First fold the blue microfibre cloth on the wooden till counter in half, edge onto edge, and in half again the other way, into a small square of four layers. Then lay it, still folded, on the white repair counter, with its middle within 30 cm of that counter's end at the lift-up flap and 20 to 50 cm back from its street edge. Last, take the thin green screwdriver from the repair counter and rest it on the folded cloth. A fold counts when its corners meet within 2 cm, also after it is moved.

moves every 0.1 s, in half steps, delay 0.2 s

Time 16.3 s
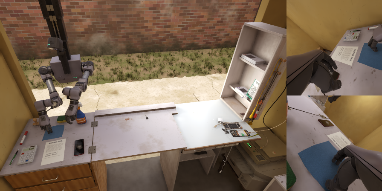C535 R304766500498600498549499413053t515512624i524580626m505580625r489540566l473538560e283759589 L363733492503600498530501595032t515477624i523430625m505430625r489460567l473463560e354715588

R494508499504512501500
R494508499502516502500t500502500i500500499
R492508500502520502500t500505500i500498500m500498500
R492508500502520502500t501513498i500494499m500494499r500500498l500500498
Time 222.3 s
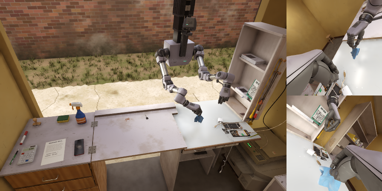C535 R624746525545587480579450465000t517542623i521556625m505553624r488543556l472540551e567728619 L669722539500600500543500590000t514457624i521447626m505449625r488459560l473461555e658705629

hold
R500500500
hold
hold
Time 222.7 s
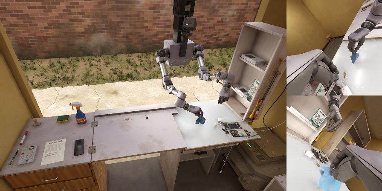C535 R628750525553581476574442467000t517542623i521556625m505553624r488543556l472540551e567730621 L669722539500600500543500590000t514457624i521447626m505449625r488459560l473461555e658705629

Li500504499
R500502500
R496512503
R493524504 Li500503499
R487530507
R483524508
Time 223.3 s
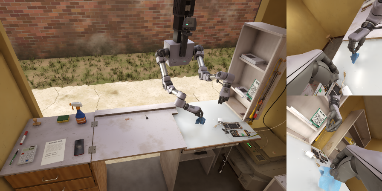C535 R627752526553581476574442467000t517542623i521556625m505553624r488543556l472540551e566730622 L669722539500600500543500590000t514457624i521448626m505449625r488459560l473461555e658705629

R477516509
R475512509
R474510512
R476508511
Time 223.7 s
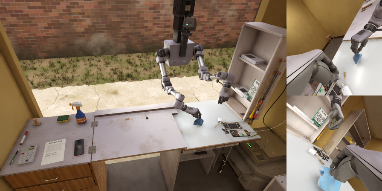C535 R624756527553581476574442467000t517542623i521556625m505553624r488543556l472540551e564732623 L669722539500600500544500590000t514457624i521448626m505449625r488459560l473461555e658705629

R476510511
R474508512
R474510512
R476510511
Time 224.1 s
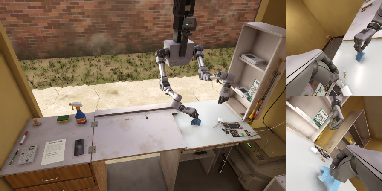C535 R619758529553581476574442467000t517542623i521556625m505553624r488543556l472540551e560735626 L669722539500600500544500590000t514457624i521448626m505449625r488459560l473461555e659705629

R476510511
R476508511
R485504507
R494502501
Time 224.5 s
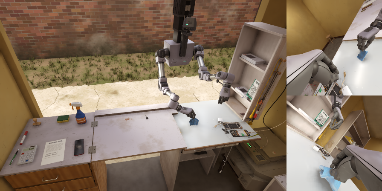C535 R613760532553581476574442467000t517542623i521556625m505553624r488543556l472540551e554738629 L669722539500600500544500590000t514457624i521448626m505449625r488459560l473461555e659705629

hold
hold
hold
R493504504
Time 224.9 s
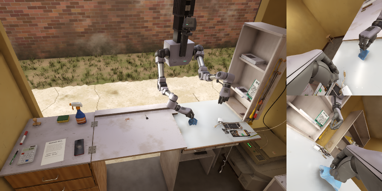C535 R612760533553581476574442467000t517542623i521556625m505553624r488543556l472540551e554738629 L669722539500600500543500590000t514457624i521448626m505449625r488459560l473461555e659705629

R483508508
R478510511
R480510510 Li500502499
R481510508
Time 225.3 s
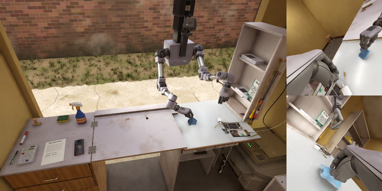C535 R610761534553581476574442467000t517542623i521556625m505553624r488543556l472540551e552739630 L669722539500600500544500590000t514457624i521448626m505449625r488459560l473461555e658705629

R479508508
R479508508
R480510510
R481510508500500502500
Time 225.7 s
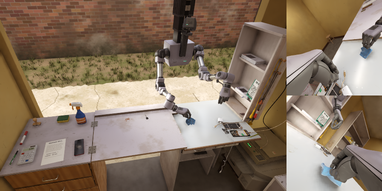C535 R605763536553581476574442467000t517542623i521556625m505553624r488543556l472540551e548741633 L669722539500600500544500590000t514457624i521447626m505449625r488459560l473461555e659705629

R483510508
R485510507503500504500
R485510507503500504500
R485510505501500504500
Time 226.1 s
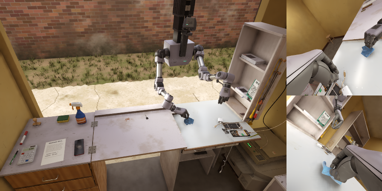C535 R601766538552582477575443466000t517542623i521556625m505553624r488543556l472540551e545741634 L669722539500600500543500590000t514457624i521447626m505449625r488459560l473461555e659705629

R483510506501500504500
R483510508503500505500 Li500503499
R485508507
hold
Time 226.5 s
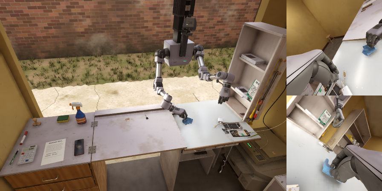C535 R598767539550584478576445466000t517542623i521556625m505553624r488543556l472540551e543742635 L669722539500600500544500590000t514457624i521447626m505449625r488459560l473461555e659705629

hold
hold
R500504500
R500508500t500511496m500495498
Rt500506498i500497499m500499499r500499502l500499502
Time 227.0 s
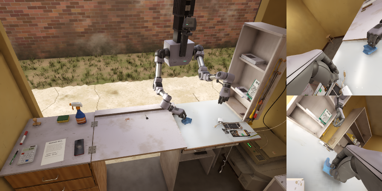C535 R597768539549585478577447465000t517542623i521556625m505553624r488543556l472540551e542742636 L669722539500600500543500590000t514457624i521447626m505449625r488459560l473461555e658705629

R502504500t499495501i500503500m500506501r500497506l501498505
R502500500t498488501i501508500m500511501r500499507l500499505
R502498500t498486502i501509501m500511502r500500507l500499505
R504496499t499491501i501506501r500499505l500499504
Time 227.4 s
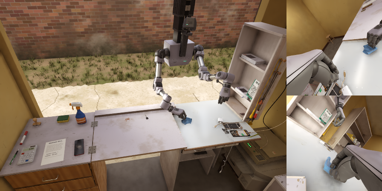C535 R597770539549585478577447465001t516541623i521557625m505556624r488541559l473538554e542742636 L669722539500600500543500590000t514457624i521447626m505449625r488459560l473461555e658705629

hold
R504498499t500497501
Rt500497501
hold
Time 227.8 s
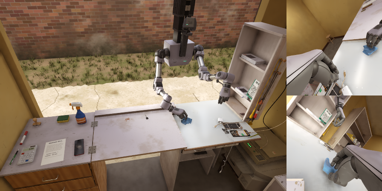C535 R597769539549585478577447465019t515531624i522565626m505565626r489540566l473537559e543742635 L669722539500600500544500590000t514457624i521447626m505449625r488459560l473461555e658705629

R500500500
R496496501
R491492504
R487490507500500502500
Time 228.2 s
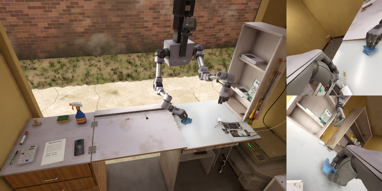C535 R598768539549585478577447465020t515529625i522565626m505565626r489540566l473537559e543742635 L669722539500600500543500590000t514457624i521447626m505449625r488459560l473461555e658705629

R487488507501500504500t500501500
R493480504504500507500
R496474501505500513500
R498468498508500517500
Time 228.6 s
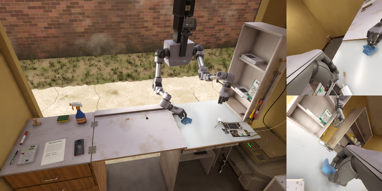C535 R595766540547586479578448465021t515528625i522565626m505565626r489540566l473537559e541742636 L669722539500600500544500590000t514457624i521447626m505449625r488459560l473461555e658705629

R500468498508500519500
R503466495508498519500
R509468492508494521500
R515470485509488523500
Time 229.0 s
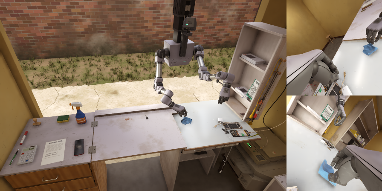C535 R594760540536592483584460463021t515529625i522565626m505565626r489540566l473537559e544741634 L669722539500600500543500590000t514457624i521447626m505449625r488459560l473461555e659705629

R522470477509484525500
R527470472510480527500
R527472474507480525500
R522478479506484519500
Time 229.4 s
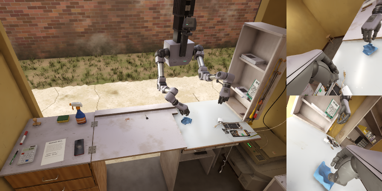C535 R598753536520598493593479470021t515529625i522565626m505565626r489540566l473537559e556732621 L669722539500600500543500590000t514457624i521447626m505449625r488459560l473461555e658705629

R516486487505488515500
R507494494
hold
hold
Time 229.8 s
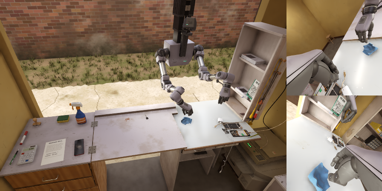C535 R601750533510600498597490478021t515529625i522565626m505565626r489540566l473537559e563724614 L669722539500600500543500590000t514457624i521447626m505449625r488459560l473461555e658705629

R500500500
hold
R500498500 L500504500
Re500508498 L500510500e500510500
Re501514496 L500518500e500518500
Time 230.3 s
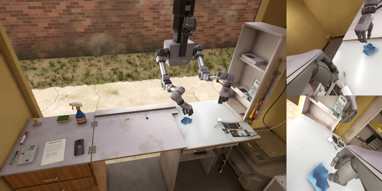C535 R601750533510600498597490478021t515529625i522565626m505565626r489540566l473537559e563724614 L669722539500600500544500590000t514457624i521447626m505449625r488459560l473461555e658705629

Re501520494 L500524500e500526500
Re502522491 L500528500e500530500
Re502526491 L500536500e500536500
Re502526489 L500538500e500540500
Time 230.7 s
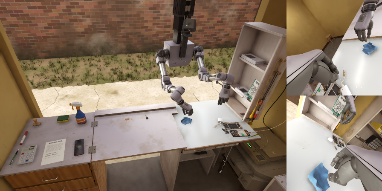C535 R601750534510600498597490478021t515529625i522565626m505565626r489540566l473537559e563727613 L669726539500600500543500590000t514457624i521447626m505449625r488459560l473461555e658710629

R500498500e502528489 L500540500e500542500
Re503528487 L500542500e500544500
Re503528487 L500542500e500542500
Re504526489 L500540500e500540500
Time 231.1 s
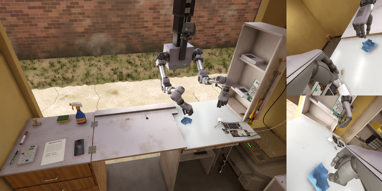C535 R601750534510600498597490478021t515529625i522565626m505565626r489540566l473537559e563732612 L669733539500600500543500590000t514457624i521447626m505449625r488459560l473461555e658716629

Re502524489 L500538500e500540500
R500500500e502520489 L500534500e500534500
Re502518491 L500530500e500530500
Re501512494 L500522500e500522500
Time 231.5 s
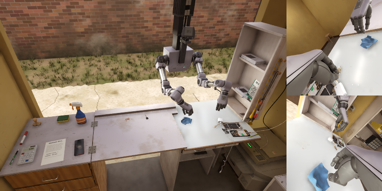C535 R601750534510599498597490478021t515529625i522565626m505565626r489540566l473537559e564739609 L669742539500600500543500590000t514457624i521447626m505449625r488459560l473461555e658726629

L500514500e500514500
hold
R500502500
hold
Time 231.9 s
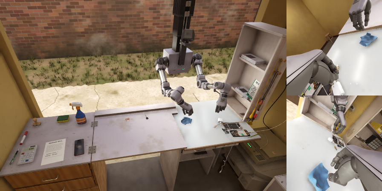C535 R601750534510600498597490478021t515529625i522565626m505565626r489540566l473537559e564740608 L669746539500600500543500590000t514457624i521447626m505449625r488459560l473461555e658729629

L500502500
hold
hold
Rt500498500i500503501m500498499
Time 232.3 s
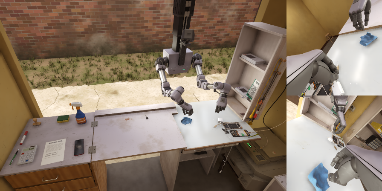C535 R601750534510600498597490478021t515529625i522565626m505565626r489540566l473537559e564740608 L669746539500600500543500590000t514457624i521447626m505449625r488459560l473461555e658730629

Rt500488502i501514503m500488490
Rt500473501i503528501m500481473
Rt500465499i503533498m500481461
Rt500470496i502525496m500493465
Rm500498480
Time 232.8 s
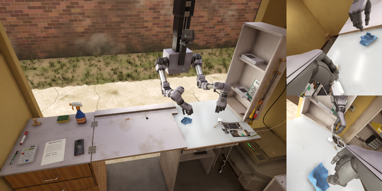C535 R601750534510600498597490478033t515517627i523579628m505552614r489540566l473537559e564740608 L669747539500600500544500590000t514457624i521447626m505449625r488459560l473461555e658730629

Rm500499492
Ri500502500m500500494
hold
Rm500501497
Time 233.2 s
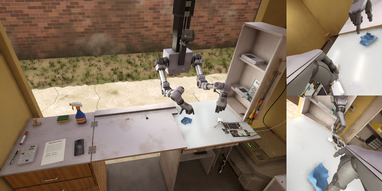C535 R601750534510600498597490478070t515488623i526604625m505543579r489540566l473537559e564740608 L669747539500600500543500590000t514457624i521447626m505449625r488459560l473461555e658730629

Li500504499
hold
Rt500505501i499497501
R502504498500494502500t500510502i499493501 Li500503499
R503510495499488504500t500513502i499490501
R504514491499484504500t500512501i499490500
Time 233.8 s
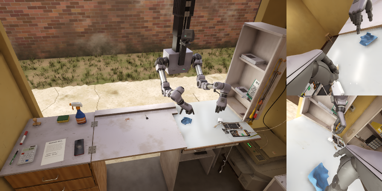C535 R601750534510600498597490478071t515488623i526605625m505544574r489540566l473537559e564740608 L669747539500600500543500590000t514457624i521448626m505449625r488459560l473461555e658730629

R506514491499482506500t500512500i499490500
R506514491501480506500t500504500i499490500
R507516492501480506500t500503500i499495500
R506516491499480506500i500501500
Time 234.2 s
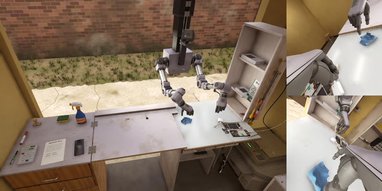C535 R602753532507600499599493488049t515504625i525591626m505544574r489540566l473537559e565737606 L669747539500600500543500590000t514457624i521448626m505449625r488459560l473461555e658730629

R506516491499480506500t500507500i500497500m500500499
R506516491499482506500t500500499i500498500m500499500
R505514493499484504500t500498500i500499500
R503508495501490504500t500506500i499493500m500500499r500501499l500500499
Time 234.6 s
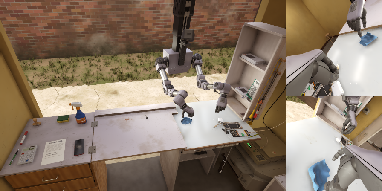C535 R603756530502600500600498504040t515509625i524585626m505544574r489540566l473537559e568729602 L669747539500600500543500590000t514457624i521448626m505449625r488459560l473461555e658730629

R502502498500496502500t500501500i500499500m500501500r500500501l500500501
R500500500i500501500r500500501
Rm500500501r500500501l500500501
hold
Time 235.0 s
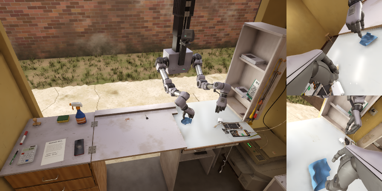C535 R603758529500600500599500511036t515511625i524581626m505544573r489540565l473537559e569725601 L669747539500600500543500590000t514457624i521448626m505449625r488459560l473461555e658730629

hold
R502510498t500501500
R501520496500498498500t500504500i499496500
R501526496
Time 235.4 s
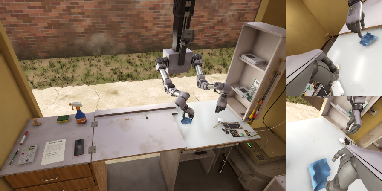C535 R603758529500600500599500510040t515509624i524585626m505544574r489540566l473537560e569726601 L669747539500600500544500590000t514457624i521448626m505449625r488459560l473461555e658730629

R501524494500500498500
R501524494502500498500t501504500i500497500m500500499r500500499l500500499
R501524494t500499500i500499500m500499500r500500499
R501520496500500498500t500499500i500498500m500499500 Li500502499
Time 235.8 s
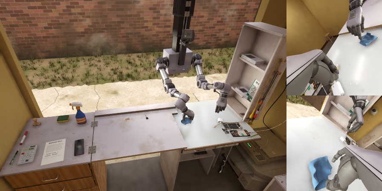C535 R604763528501600500599499511035t515512624i524581626m505544574r489540566l473537560e569726601 L669747539500600500543500590000t514457624i521448626m505449625r488459560l473461555e658730629

R501516496t500499500i500500499m500500501r500500501
R500514498m500501500r500500501l500500501
R498512498i500501500
R500512500
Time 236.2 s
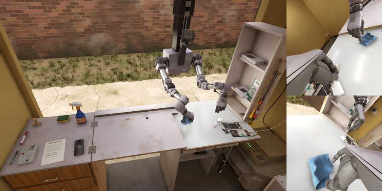C535 R604768527502600500599498511034t515512624i523579625m505543575r489540566l473537559e569724600 L669747539500600500543500590000t514457624i521447626m505449625r488459560l473461555e658730629

R500512500
R500512500
R500510500
R500508500
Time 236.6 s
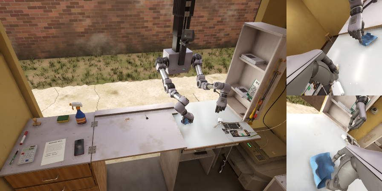C535 R604770527502600500599498511034t515513624i523580626m505544574r489540566l473537560e569725600 L669747539500600500543500590000t514457624i521447626m505449625r488459560l473461555e658730629

hold
hold
hold
R503502504t500501500i500499500
Rt500508499i499492499m500500499r500500499l500500499 Li500503499
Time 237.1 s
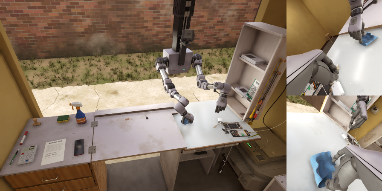C535 R604771527502600500599498511034t515513624i523580626m505544574r489540566l473537560e569725600 L669747539500600500543500590000t514457624i521447626m505449625r488459560l473461555e658730629

R503506504t501515499i499486498m500500497r500500497l500500497
Rt501518498i499483497
R500506502t500512499i499490499m500500497r500500497l500500497
Rt500505500i500497500m500500497r500500497l500500498
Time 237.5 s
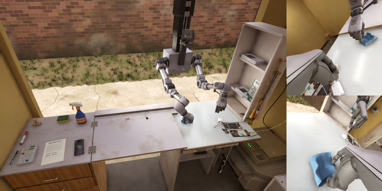C535 R604771528502600500599498511020t516522624i523569624m505544572r489540564l473537558e569725601 L669747539500600500544500590000t514457624i521447626m505449625r488459560l473461555e658730629

Rm500500497r500500497l500500498
Rt500499501i500501501m500500497r500500497l500500498
Ri500501501m500500497r500501498l500501498
Rt499498501i500501501m500500499l500501499
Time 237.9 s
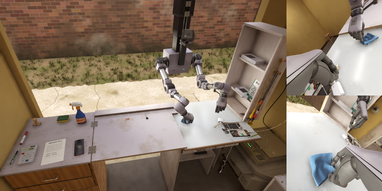C535 R604771528502600500599498511009t516530623i522563624m505544569r489540561l473537555e569726601 L669747539500600500543500590000t514457624i521447626m505449625r488459560l473461555e658730629

Rt499500500i500499500m500500501r500501501l500501501
R502506500t500506499i500493499
Rt501512497i499488496m500500499r500501500l500501500
R504504499t501514496i499487495m500500497r500501498l500501498
R504504499t501511497i499490497
